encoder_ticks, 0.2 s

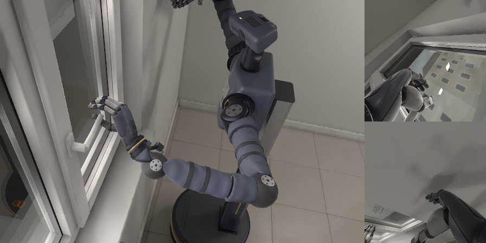R joints 133 51 -55 117 -77 86 -42, 346 -86 1652, 25 90 -35, 90 -35 -26, 96, tips 15 -12 123, 21 106 124, 4 106 125, -13 107 122, -28 104 102. L joints 64 108 -52 102 43 33 32, 496 485 1557, 99 -13 -9, -1 52 -85, 19, tips 20 -31 124, 21 -65 125, 4 -65 125, -12 -66 122, -28 -68 109. Torso joints 884. Camera 217 1069 2176, 5 -70 -71, -98 -17 10
3556,2629,1418,3374,1177,3026,1566,96,15,-12,123,21,106,124,4,106,125,-13,107,122,-28,104,102,2772,3274,1457,3204,2535,2418,2415,19,20,-31,124,21,-65,125,4,-65,125,-12,-66,122,-28,-68,109,884

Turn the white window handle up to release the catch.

3556,2629,1418,3373,1177,3026,1566,96,15,-12,123,21,106,124,4,106,125,-13,107,122,-28,104,102,2769,3284,1485,3202,2536,2409,2448,9,6,-53,115,21,-65,125,4,-65,125,-12,-66,122,-28,-68,109,886
